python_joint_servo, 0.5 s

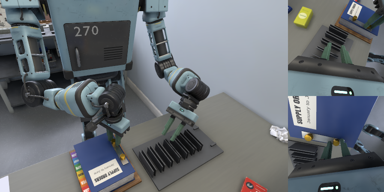R joints 42 5 -47 93 25 -108 107, 402 -36 817, 0 0 -100, -83 -56 0, 27. L joints 25 14 -6 99 53 -83 125, 476 160 848, 29 -65 -71, -92 -40 0, 30. Torso joints 495. Base. Camera 852 -145 1385, -71 35 -61, 39 92 7
right.servo_j([0.730, 0.089, -0.824, 1.623, 0.438, -1.892, 1.865])
right.gripper.move(0.027)
left.servo_j([0.430, 0.240, -0.099, 1.720, 0.922, -1.440, 2.185])
left.gripper.move(0.030)
torso.move(0.495)
base.move(0.000, 0.000, 0.000)

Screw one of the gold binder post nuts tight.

right.servo_j([0.910, 0.225, -1.080, 1.624, 0.708, -1.752, 0.877])
left.servo_j([0.430, 0.240, -0.100, 1.719, 0.922, -1.440, 2.184])
